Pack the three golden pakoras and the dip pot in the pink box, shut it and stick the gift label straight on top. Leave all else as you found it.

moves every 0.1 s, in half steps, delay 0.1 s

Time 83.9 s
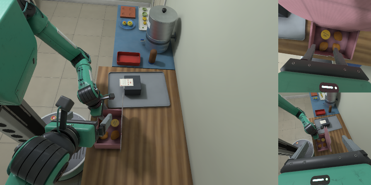C557 R477624306519566573598483489110e421648213 L476724355529596501502500400059e431707436

B499501499
B495508494
B489520486
B482533477
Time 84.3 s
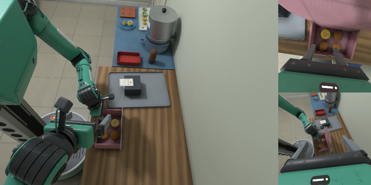C557 R476625306520565573598484488110e419648214 L475724355529596501500501400059e431707437

B477542472
B474546470
B476543471
B481534476
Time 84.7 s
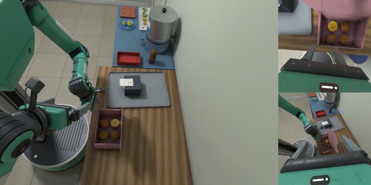C557 R459624318527566570596483480110e398648228 L463724365529596498492500400059e427707449

B488522484
hold
L500500496
hold
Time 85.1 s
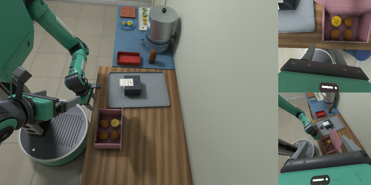C557 R453624321529566569595483476110e385649237 L459724369529596496488500401059e426707455

hold
hold
hold
hold
